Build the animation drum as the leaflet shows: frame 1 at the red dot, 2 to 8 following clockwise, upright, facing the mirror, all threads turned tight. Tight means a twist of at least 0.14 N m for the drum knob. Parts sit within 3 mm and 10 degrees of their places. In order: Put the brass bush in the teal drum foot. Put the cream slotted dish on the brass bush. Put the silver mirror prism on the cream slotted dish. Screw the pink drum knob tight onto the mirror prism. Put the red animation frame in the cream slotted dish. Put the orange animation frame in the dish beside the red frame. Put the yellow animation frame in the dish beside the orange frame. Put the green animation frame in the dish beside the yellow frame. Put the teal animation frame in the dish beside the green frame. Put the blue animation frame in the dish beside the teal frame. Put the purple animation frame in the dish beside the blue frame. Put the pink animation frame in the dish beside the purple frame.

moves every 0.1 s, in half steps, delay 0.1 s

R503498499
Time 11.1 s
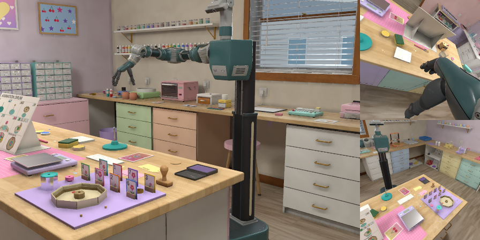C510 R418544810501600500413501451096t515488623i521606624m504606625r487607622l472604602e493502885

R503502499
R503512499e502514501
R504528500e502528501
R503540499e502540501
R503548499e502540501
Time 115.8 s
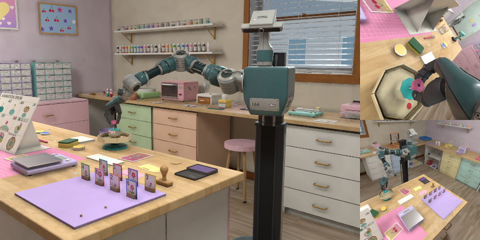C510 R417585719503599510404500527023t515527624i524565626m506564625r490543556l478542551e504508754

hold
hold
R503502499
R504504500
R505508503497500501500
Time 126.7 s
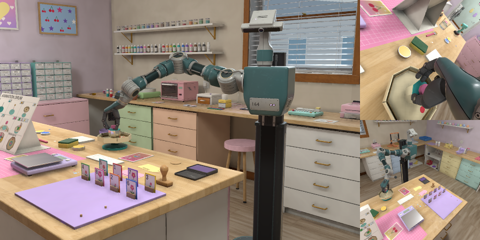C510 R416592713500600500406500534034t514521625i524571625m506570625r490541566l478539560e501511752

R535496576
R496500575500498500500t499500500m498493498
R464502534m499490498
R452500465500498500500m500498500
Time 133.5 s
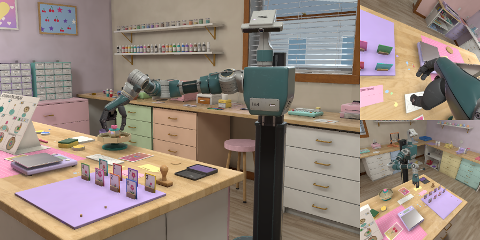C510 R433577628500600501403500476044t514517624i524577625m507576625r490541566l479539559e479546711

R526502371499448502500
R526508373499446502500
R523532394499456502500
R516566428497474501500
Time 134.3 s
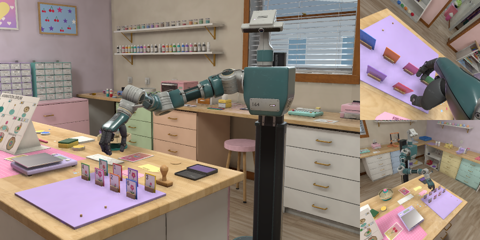C510 R441592587500600500430500428044t514517624i524577625m507576625r490541566l479539559e481558684

hold
hold
hold
hold
R508502493500498500500t501503500i500498500m500497500
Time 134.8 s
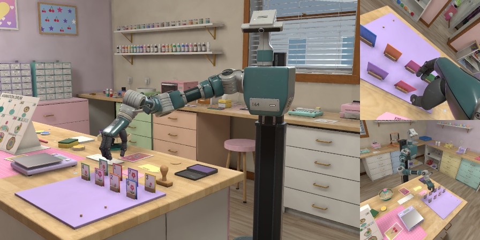C510 R441595587500600500430500429044t514517624i524577625m507576625r490541566l479539559e481560685

R514508484500496500500t501505500i500492500m500495500e501498487
R514516484i500496500m500495500
R509520491500498500500t500504500i500496500m500495500
R505526498t500504500i500496500m500495500
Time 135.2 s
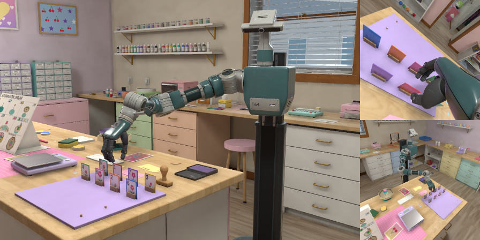C510 R443597585500600500431500427035t515522624i524571625m506571625r490541566l479539559e481559683

R504526502
R504526502t500501500i499500500m500499500
R502522501t500508499i499497500m500496499r500500499l500500499
R502514501t500501500i500499500m500499500r500499500l501500500
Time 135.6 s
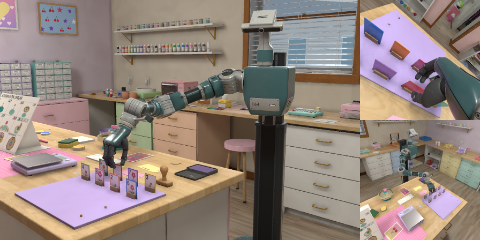C510 R443603585500600500432500427029t515525624i523569625m506568625r490541566l479539559e482562683

Rt500507499i500496500m500496499r500500499l500500499
Rt500498500i501500500m500502500r500500501l500500501
hold
hold
Ri500501500
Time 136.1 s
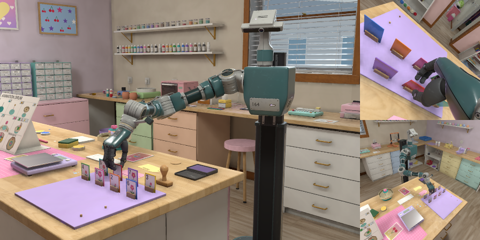C510 R443604585500600500432500427024t515528624i524566625m506566625r490540566l479539560e482562683

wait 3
Rt500504500i500496500m500496500
hold
Ri500496500m500496500
Rt500503500i500496500m500496500
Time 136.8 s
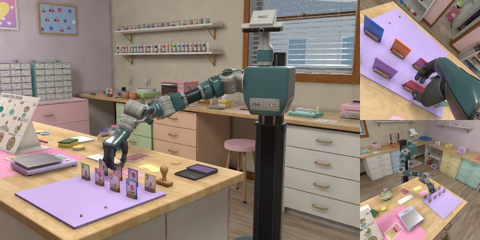C510 R443604585500600500432500427021t515529624i524564625m506565625r490540566l478539560e482562683

Ri500496500m500496500
Rt500503500i500496500m500496500
Rt500503500i500495500m500495500
Rt500503500i500495500m500495500
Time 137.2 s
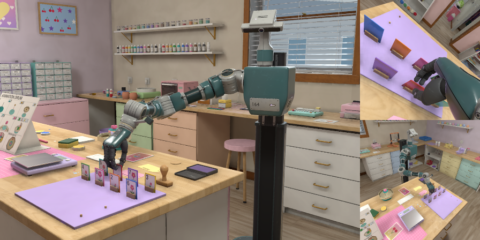C510 R443604585500600500432500427014t515532624i524560625m506561625r490540566l478539560e482562683

Rt500503500i500495500m500495500
Rt499503500i500495500m500495500
Rt499503500i500495500m500495500
Rt500503500
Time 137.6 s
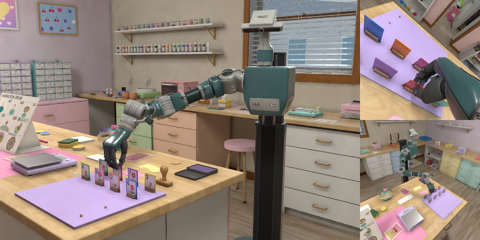C510 R443604585500600500432500427005t516535624i524555625m506555625r490540566l478539560e482562683

Rt500504500
Rt501503499i499498499r500500499
Rt501508497i498496498m499496498r500500497l500501498
Rt501513495i498493497m499494496l501500497
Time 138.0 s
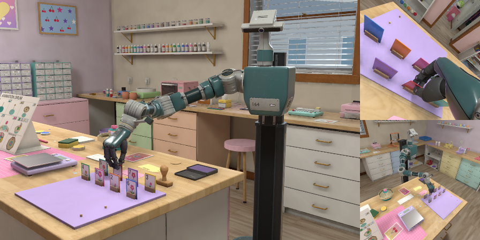C510 R443604585500600500432500427000t515537624i524552626m507552626r490540566l478539560e482562683

Rm499494496r500500497l501501497
Rm500494497r500500497l501501497
hold
Rr500500497l500500498
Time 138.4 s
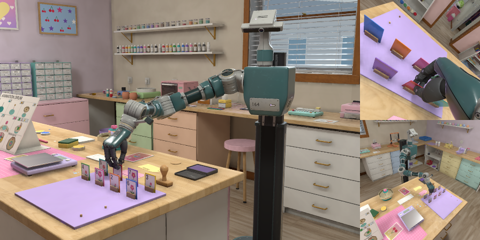C510 R443604585500600500432500427000t515538624i524551625m506551625r490540563l479540557e482562683

Rm499494497r500500497l500500498
hold
Rt501513496r500501497l500501498
hold
hold
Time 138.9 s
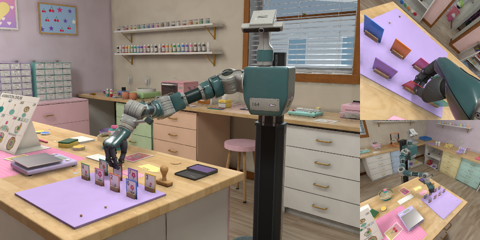C510 R443604585500600500432500427000t515538624i524551625m506551625r491541558l479541553e482562683

R504494502r499501499l500501498
R504480502
R504456502
R503428499r500501499
